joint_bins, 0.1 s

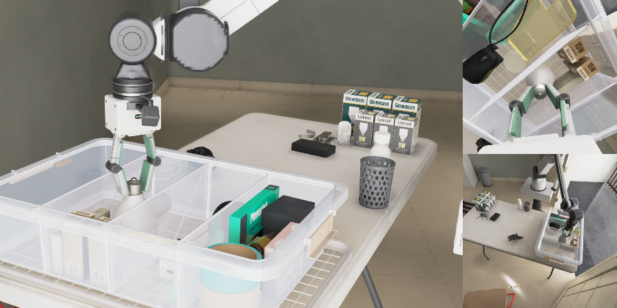R joints -35 45 126 0 90 -115, 645 425 134, 0 0 -100, 50 86 0, 26. Torso joints 273. Base. Camera 57 1287 538, 41 -86 -31, -90 -44 3

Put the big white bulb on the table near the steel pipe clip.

128 125 124 128 128 128 0 128 128 128 128
